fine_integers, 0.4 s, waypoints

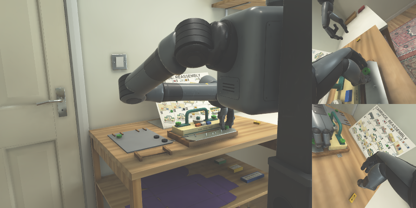R 573 -272 122, -1 0 -100, 70 71 -1, 31, tips 17 23 124, 26 70 125, 6 71 125, -13 40 66. L 453 -85 49, 1 0 -100, -48 88 -1, 30, tips 16 -22 124, 25 -69 125, 6 -68 125, -13 -40 63. Base. Camera -501 467 356, 96 -23 -18, -24 -97 -4
57278,-27167,12221,-11936,-29000,77,3136,1665,2262,12367,2563,7023,12491,560,7074,12467,-1312,4028,6628,45274,-8477,4926,-7723,30375,-71,2955,1636,-2236,12410,2548,-6862,12492,560,-6819,12489,-1319,-4038,6331,0,0,0

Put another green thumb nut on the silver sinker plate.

57277,-27164,12218,-11936,-29000,80,3128,1692,2277,12376,2533,6969,12487,560,7079,12464,-1336,4040,6569,45280,-8455,5135,-7722,30374,-75,2648,1730,-2604,12319,2592,-6872,12492,560,-6860,12488,-1319,-4037,6631,4,0,5
